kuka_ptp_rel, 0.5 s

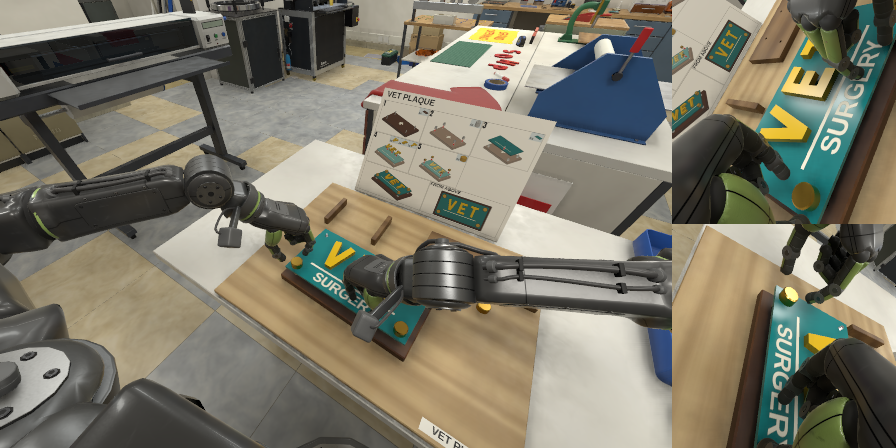R joints 91 17 -101 118 57 -54 53, 348 95 71, 0 0 -100, 49 87 0, 19, tips 16 23 124, 15 71 125, 6 44 75, -10 40 66, -21 39 60. L joints 65 82 -69 125 88 -52 -7, 389 259 92, 2 1 -100, -66 75 -1, 20, tips 15 -23 124, 15 -71 125, 6 -43 74, -10 -40 66, -21 -39 60. Torso joints 407. Base. Camera 94 35 530, 65 29 -70, 40 -92 0

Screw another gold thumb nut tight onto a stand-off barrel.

R: GRIP(20.5)
L: PTP_REL {A1 -1.94, A2 -0.89, A3 -1.20, A4 -0.63, A5 -1.57, A6 1.96, A7 -0.41}
L: GRIP(18.1)
L: SET_thumb({thumb_x -0.1, thumb_y -1.9, thumb_z 0.0})
L: SET_index({index_x 0.2, index_y 2.6, index_z 0.1})
